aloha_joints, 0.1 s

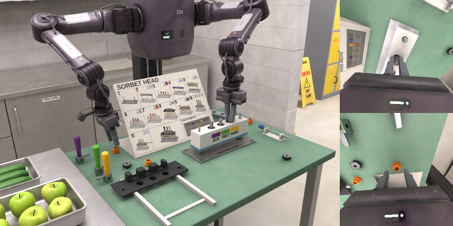R joints 90 102 -124 118 -57 -4 11, 262 -391 58, 0 21 -98, -100 0 0, 42. L joints 97 12 -118 88 -63 8 92, 475 29 115, 0 0 -100, 97 26 0, 13. Torso joints 854. Base. Camera 1336 -859 604, -77 53 -36, 57 82 -2
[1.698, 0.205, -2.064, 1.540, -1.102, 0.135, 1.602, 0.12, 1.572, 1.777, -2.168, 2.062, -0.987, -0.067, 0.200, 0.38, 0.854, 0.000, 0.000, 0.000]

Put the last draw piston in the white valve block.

[1.695, 0.201, -2.066, 1.533, -1.101, 0.136, 1.600, 0.23, 1.543, 1.735, -2.208, 2.033, -0.915, -0.073, 0.198, 0.38, 0.853, 0.000, 0.000, 0.000]
